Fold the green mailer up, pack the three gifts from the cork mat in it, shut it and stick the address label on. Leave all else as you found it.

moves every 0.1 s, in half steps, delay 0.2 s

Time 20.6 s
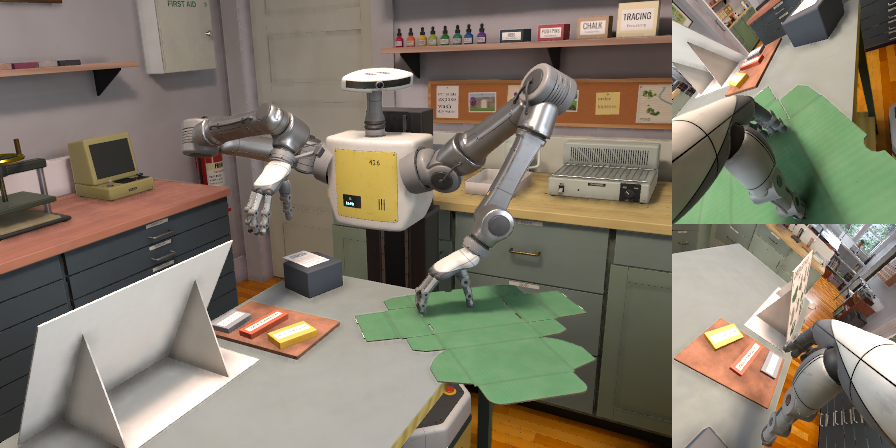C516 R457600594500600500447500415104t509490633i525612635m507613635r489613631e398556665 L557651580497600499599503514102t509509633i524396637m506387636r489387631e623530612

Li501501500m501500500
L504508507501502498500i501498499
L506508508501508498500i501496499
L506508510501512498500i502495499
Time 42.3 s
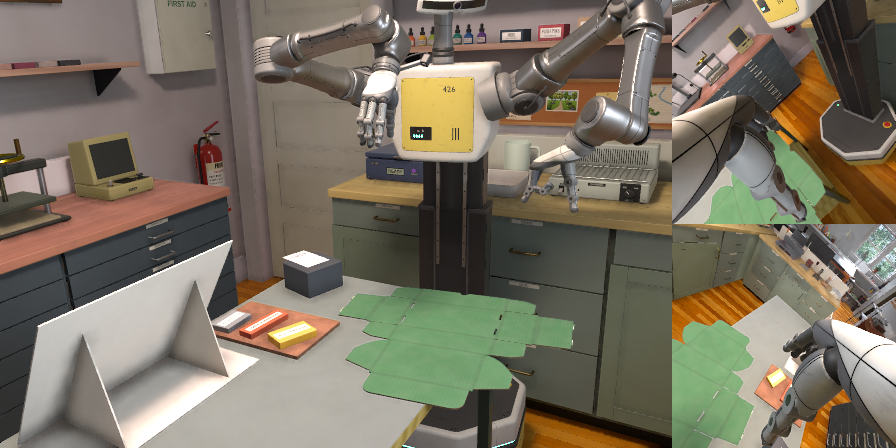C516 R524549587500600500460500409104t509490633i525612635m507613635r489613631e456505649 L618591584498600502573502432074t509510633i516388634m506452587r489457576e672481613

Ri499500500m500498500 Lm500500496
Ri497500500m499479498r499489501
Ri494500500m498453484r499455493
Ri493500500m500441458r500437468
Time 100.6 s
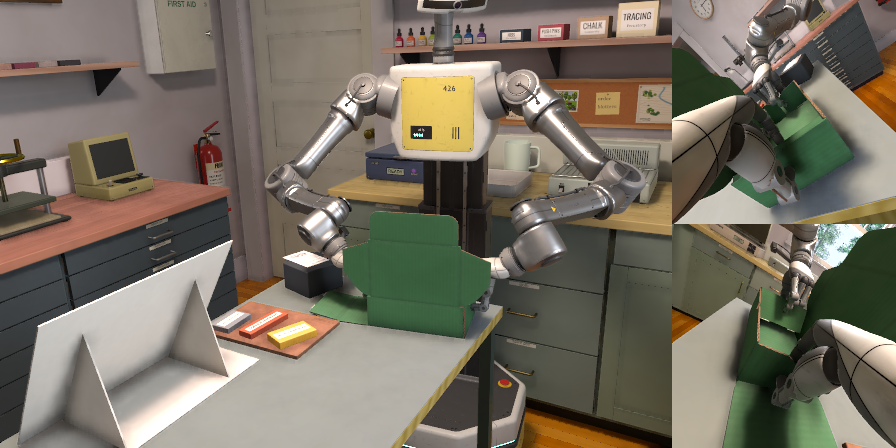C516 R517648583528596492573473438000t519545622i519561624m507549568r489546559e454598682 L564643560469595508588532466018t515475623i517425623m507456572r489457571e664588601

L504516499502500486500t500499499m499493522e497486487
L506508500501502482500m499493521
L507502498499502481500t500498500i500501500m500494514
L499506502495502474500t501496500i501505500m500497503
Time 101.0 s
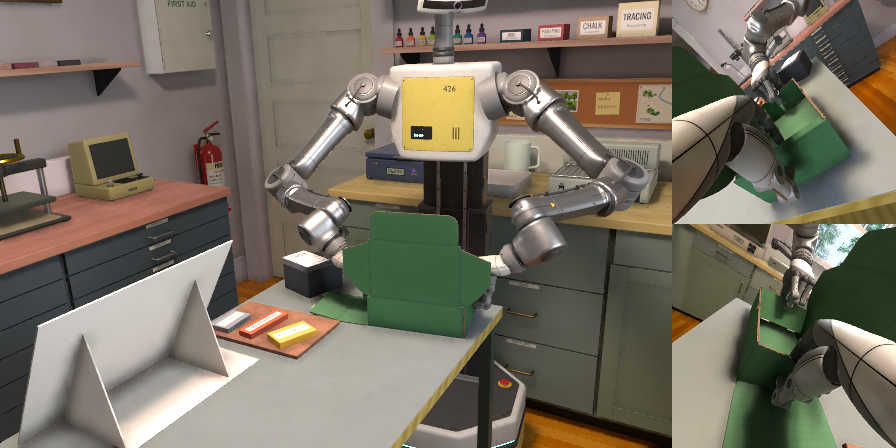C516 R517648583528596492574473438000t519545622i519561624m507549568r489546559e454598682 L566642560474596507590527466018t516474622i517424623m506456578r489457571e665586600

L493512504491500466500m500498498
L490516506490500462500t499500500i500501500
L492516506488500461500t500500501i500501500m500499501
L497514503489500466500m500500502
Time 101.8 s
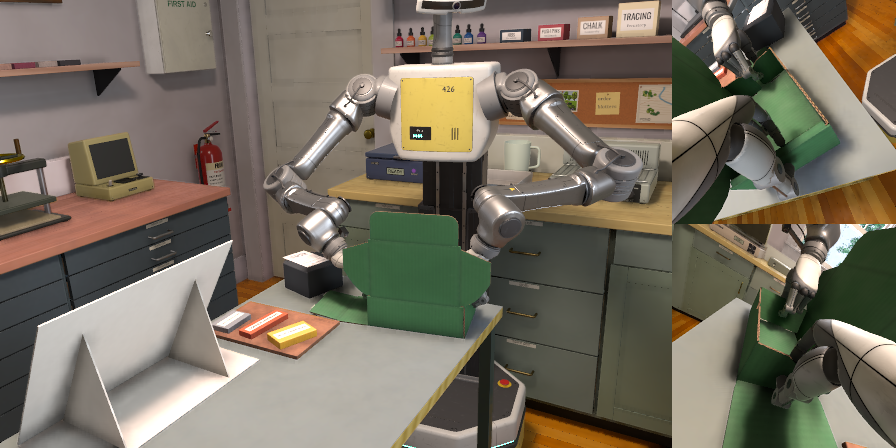C516 R517648583528596492574473438000t519545622i519561624m507549568r489546559e454598682 L566644560516598493592482465015t516471623i518427624m506453580r489457571e657578591

L498508501492500477500
L498508501493500479500t500501500i500499500
L498506499493500479500t500499500m500500499
L500506500493500481500t500498500i500502499
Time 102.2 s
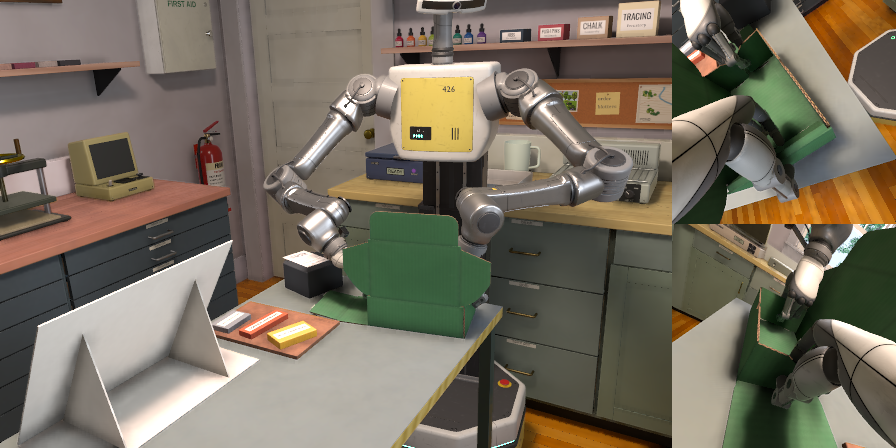C516 R517648583528596492574473438000t519545622i519561624m507549568r489546559e454598682 L567646560533593487587464467017t516473622i517426624m507453581r489457571e651577588

L502506499493500481500t500495499i501506498m500500498r500500498
L502506499492500483500t500496499m500500497
L502504501494500484500t500496499i501505499m500500497r500500497
L504504499494500484500t500496499i500504499
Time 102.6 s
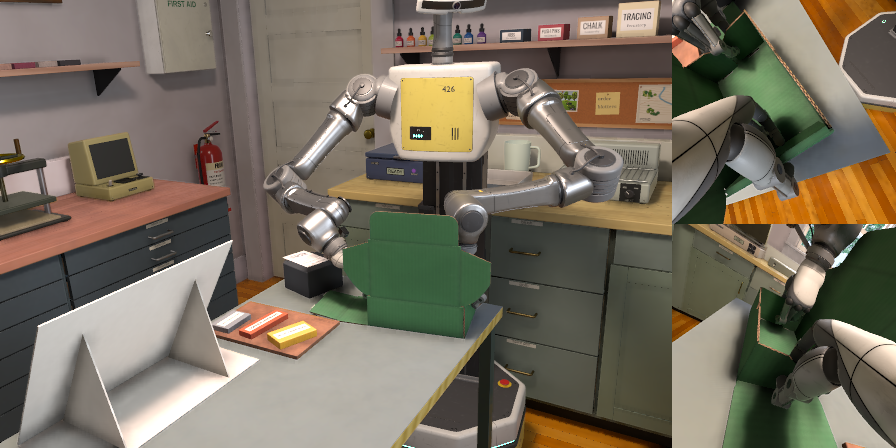C516 R517648583528596492574473438000t519545622i519561624m507549568r489546559e454598683 L567647560546587483582451469013t516470622i518428623m507453579r489457571e645576587

L504504499495500482500t500496499i500504499m500500499r500499498
L504502499493500481500t500495499i501505499m500500499
L504502499493500481500t500495499i501506499m500500499
L502502499491500479500t500495499i501506499m500500499r500500499
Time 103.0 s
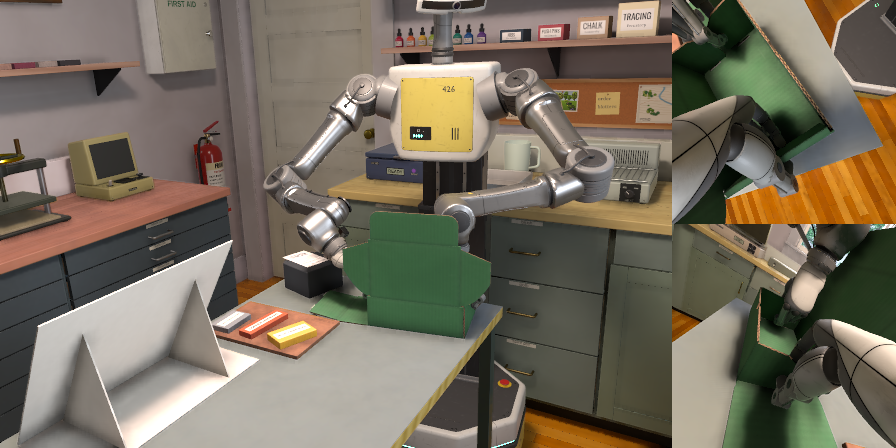C516 R517648583528596492574473438000t519545622i519561624m507549568r489546559e454598683 L568647559556580479575440472009t517467621i518431622m507453577r489456568e640576585

L501502498491502479500t500494499i501507498m500500499
L502502499494500484500t500493498i501508498
L504502499498500493500t500491498m500500499r500500499
Lt500490497i501509498
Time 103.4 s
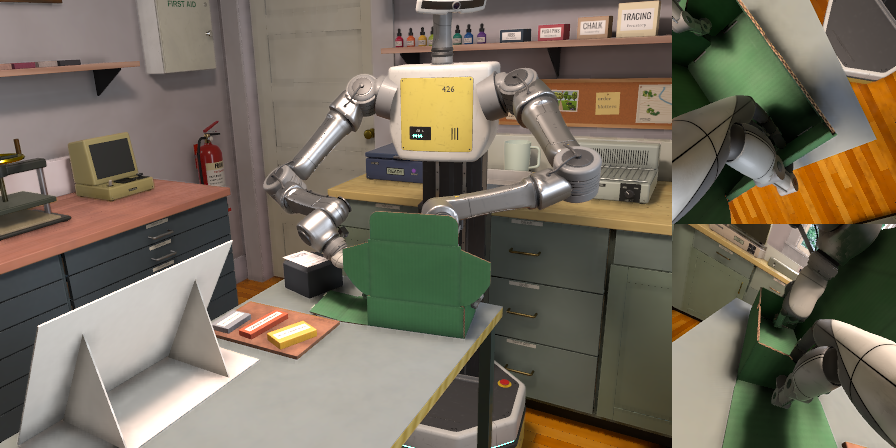C516 R517648583528596492573473438000t519545622i519561624m507549568r489546559e454598683 L569647559567570474565428475007t517466622i519432622m507453575r489456567e633575584

Lt501489496i502510497m500500499
Lt501489496i502511497r500500499
Lt501488496m500500499
L504500499504500509500t501487495i502512496
L502498499509500521500t501487495i502513496m500499499
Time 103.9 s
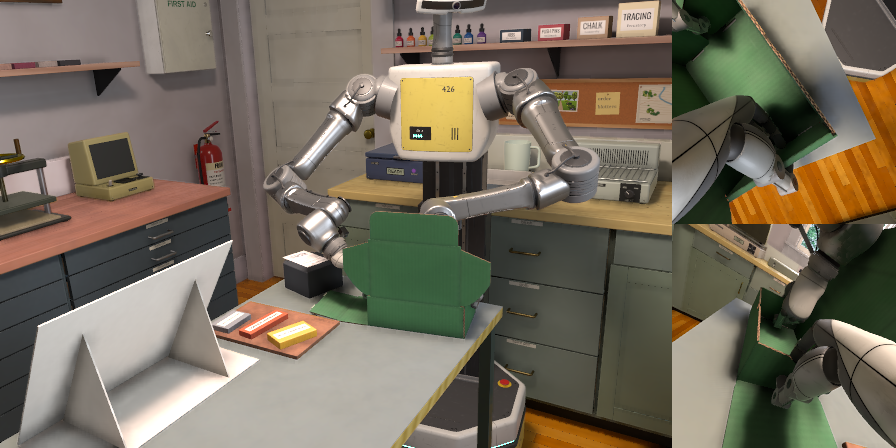C516 R517648583528596492573473438000t519545622i519561624m507549568r489546559e454598683 L569647559567570474565428476007t517466622i519432622m507453574r489456566e632575584

L502496501511500528500t501486495i502513495r500499499
L500494500512500530500t501485495i502515494m500500499
L498492499512500530500t501484495m500500499
L498492499512500530500t501483494i502514494r500500499
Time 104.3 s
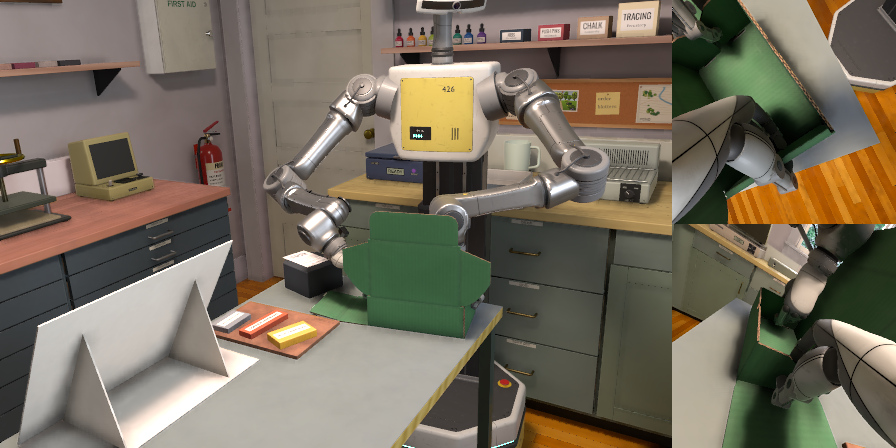C516 R517648583528596492574473438000t519545622i519561624m507549568r489546559e454598683 L568647559557579478574439472004t517464621i519434622m507452573r489456565e639576585

L499494502510500532500t502482493i503514494
L500496500510500530500t502481492i503515493m500500499
L500498500512500530500t502480492i503515493
L501496498510500530500t502478491
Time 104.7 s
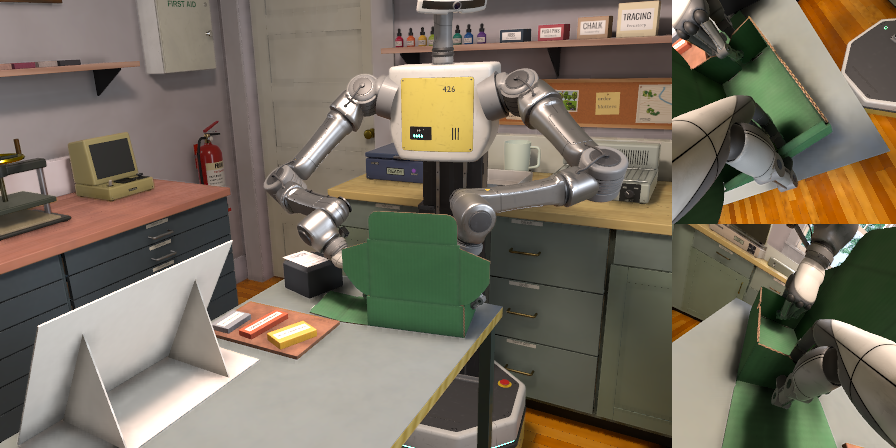C516 R517648583528596492573473438000t519545622i519561624m507549568r489546559e454598683 L568646559537592486586460468000t518462621i519439622m507452572r489455564e649577588

L501500498509498521500t503476489r500500499
L502506499505498512500t503475489i500512493m500501498
L502512501504498509500t503474488m500501498
L502516499t503473487m500501498
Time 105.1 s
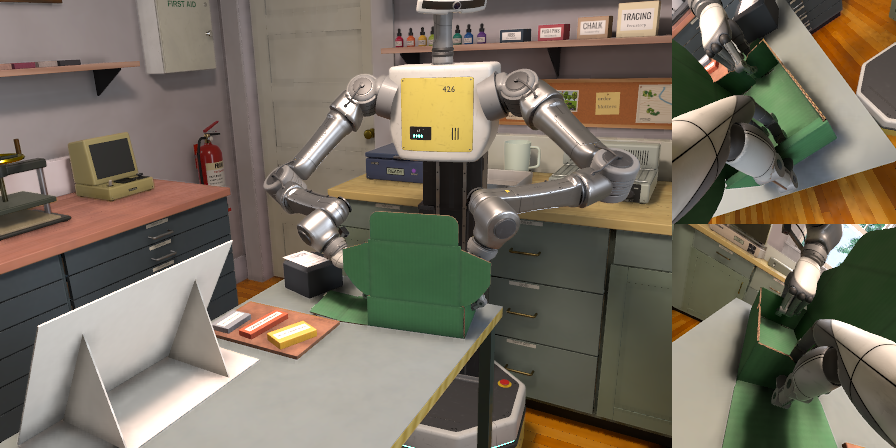C516 R517648583528596492574473438000t519545622i519561624m507549568r489546559e454598683 L567646559520598492591479465001t517464623i523443621m507451573r489454563e656578591

L502520499504498507500t504472487i502511493
L502526499504498507500t504472487i502512493r500501500
L502530499504498507500t503473489i503515490
L504534499504498507500t503472489m500501499
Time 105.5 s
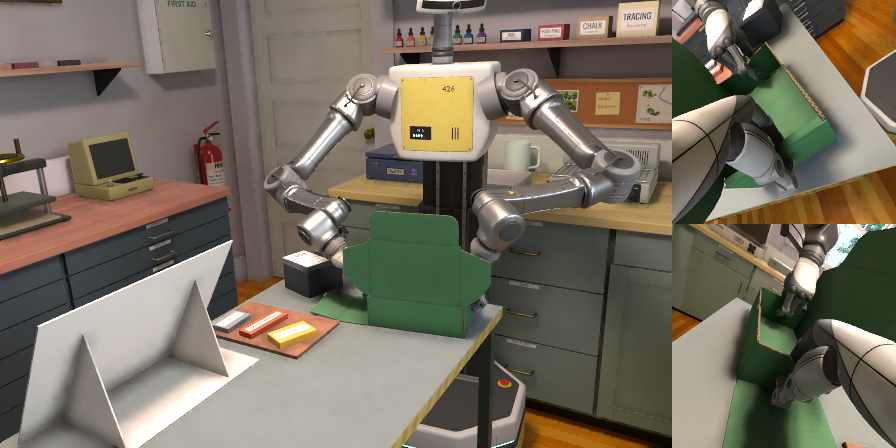C516 R517648583528596492574473438000t519545622i519561624m507549568r489546560e454598682 L567646560514599493592484465001t517464622i520444620m506450572r489453561e657579592

Lt503471489i502515490m500501499
Lt504469488m500501499
Lt504468487i503515490m500501499r500501501
Lt504468487
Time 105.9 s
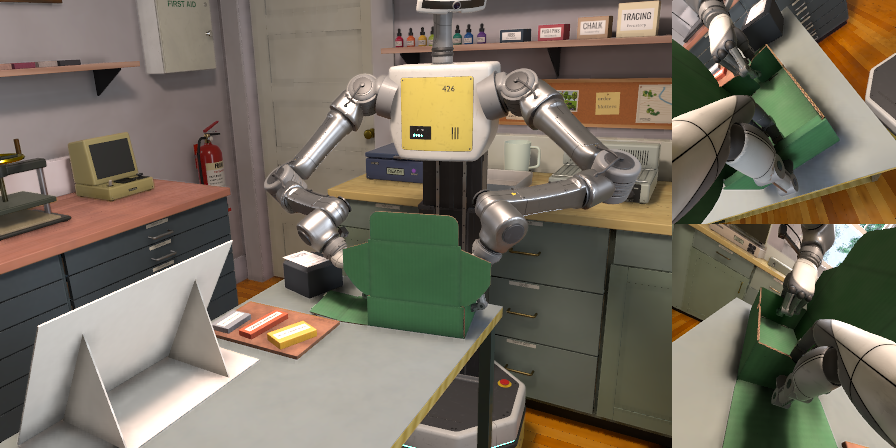C516 R517648583528596492573473438000t519545622i519561624m507549568r489546560e454598682 L566647560511599493593487464002t517466621i521446619m506450571r489453560e657580592

L507532498507498504500t504467486i503515489m500501498
L507528498512498516500t504467487
L507522498516498531500t504467487r500500501
L509518498520496539500t504466487i503514490
L509516496521496543500t504465485
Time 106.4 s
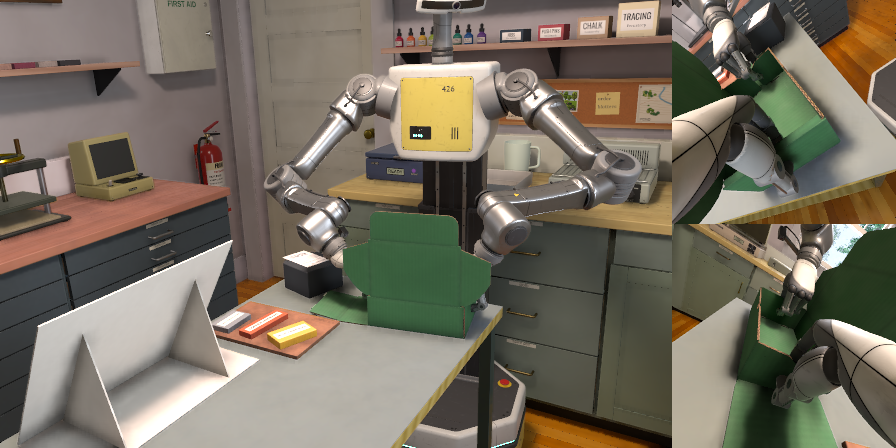C516 R516648583528596492573473438000t519545622i519561624m507549568r489546560e454598682 L566647560505600495593493463003t517468622i521448618m506449571r488453560e658581593

L509514496523496544500t505464484m500501498
L507514498523496544500t504469488i502509493m500501499e510536530
L507514498518498534500t502487497i501503498m500501499
L505516497t500498500i500499500m500502499r500501500
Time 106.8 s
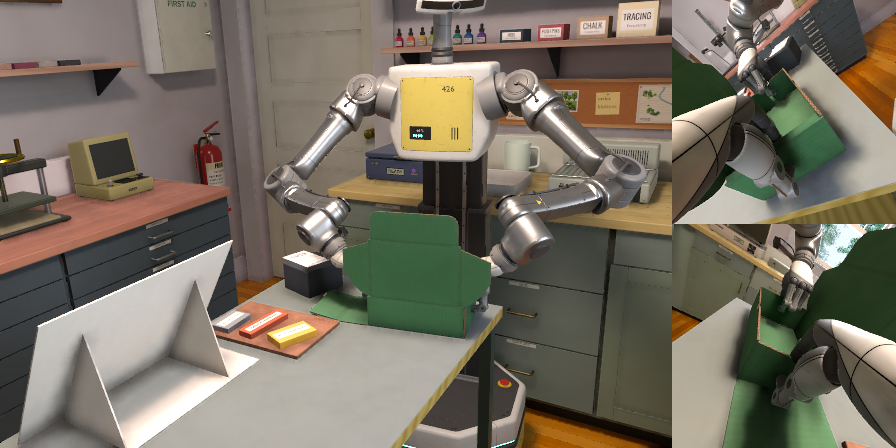C516 R516648583528596492573473438000t519545622i519561624m507549568r489546560e454598682 L565645560481598505591519464008t516472623i521450618m506446574r488452561e663584597

L503518497509498511500t500499499r501500500
Li499500499r500500501
Lt501498500i500500499m500502499r500500501
Lt500499500i500498499
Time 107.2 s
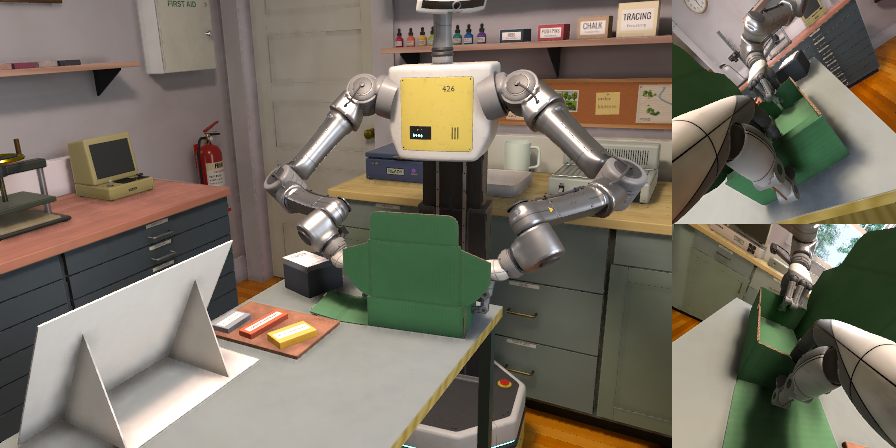C516 R517648583528596492573473438000t519545622i519561624m507549568r489546560e454598682 L564645560472596508589530465013t515475623i521447619m506445575r489452560e664586599

L507518498t500502500i499491501m500503499r500502503
Lt499505499i496479503m500507503r500502504
Lt499506499i495476503m501507502r500502508
Lt500504499i497484503m501509506r500503512
